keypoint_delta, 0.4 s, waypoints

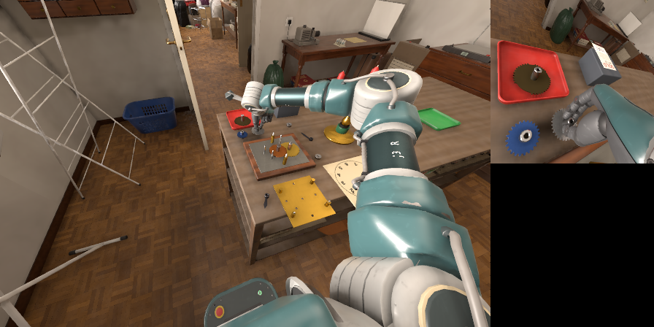R 58 459 593, -1 100 0, 43 0 90, 7, tips 15 34 125, 24 55 125, 6 57 126, -9 40 59, -21 40 53. Base. Head -20 50. Camera 1355, 0 77 64, 100 0 0

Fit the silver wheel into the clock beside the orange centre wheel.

R500480500504500507497500493t500510496i499496498m499495497r500501498l500501498 B500500500
